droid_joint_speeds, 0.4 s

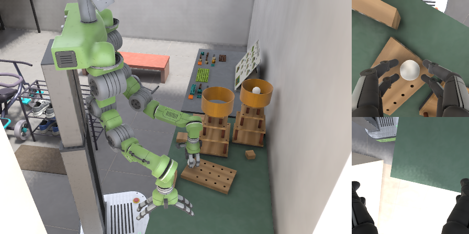R joints 61 -32 77 64 127 139 70, 252 -513 219, 0 0 -100, 100 -9 0, 126, tips 19 -101 127, 18 102 129, -18 102 129, -18 -102 129. L joints -37 16 18 53 146 106 95, 459 -91 63, 0 0 -100, -2 100 1, 50, tips 19 33 146, 18 -33 147, -18 -33 146, -18 33 147. Torso joints 778. Base. Camera 150 -1242 1228, 15 79 -59, 98 -18 1

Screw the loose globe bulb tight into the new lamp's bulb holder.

[0.00, 0.00, 0.00, 0.00, 0.00, 0.00, 0.00, 0.00, 0.000, 0.000, 0.000, 0.000, 0.000, 0.000, 0.000, 0.000, 0.000, 0.000, 0.000, 0.000, 0.00, 0.00, -0.01, -0.01, 0.00, -0.01, 0.01, 0.65, 0.000, -0.008, 0.001, 0.000, 0.011, -0.001, 0.000, 0.010, 0.001, 0.000, -0.013, 0.001, 0.000, 0.000, 0.000, 0.000]
